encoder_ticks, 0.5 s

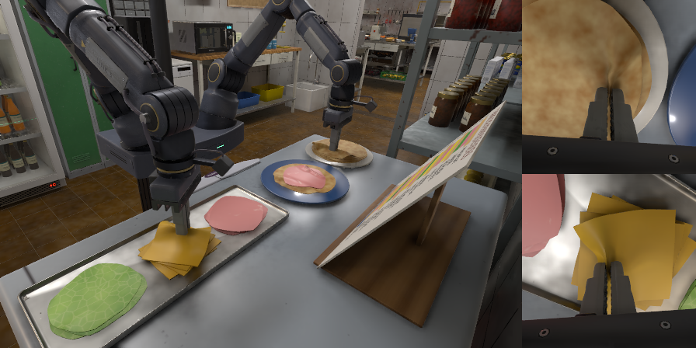R joints 21 37 14 85 -33 60 -27, 520 -332 40, 0 0 -100, 55 -84 0, 4. L joints -6 39 -8 87 -18 56 17, 529 226 44, 0 0 -100, 11 -99 0, 3. Torso joints 524. Base. Camera 920 -577 402, -57 67 -48, 75 66 4
2293,2465,2211,3010,1674,2732,1744,4,1981,2491,1956,3035,1839,2681,2238,3,524,0,0,2048

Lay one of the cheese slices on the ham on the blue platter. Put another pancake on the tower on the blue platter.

2197,2442,2250,2954,1686,2856,1816,5,1957,2419,1962,2983,1849,2808,2222,5,524,0,0,2048
